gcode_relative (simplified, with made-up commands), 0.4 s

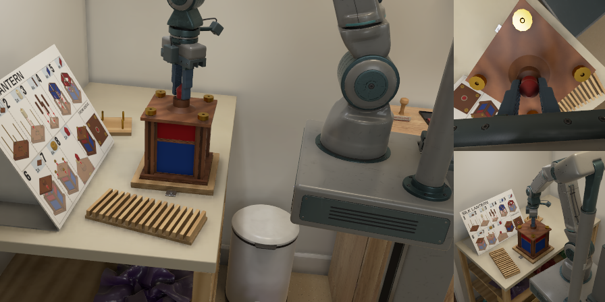R 466 -30 216, 1 0 -100, -79 61 0, 25. Base. Camera 171 1045 619, 14 -89 -44, -98 -20 8

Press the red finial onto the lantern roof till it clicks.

G91 G1 X0.1 Y-0.1 Z-6.0 A0.0 B0.0 C0.0 S15.6
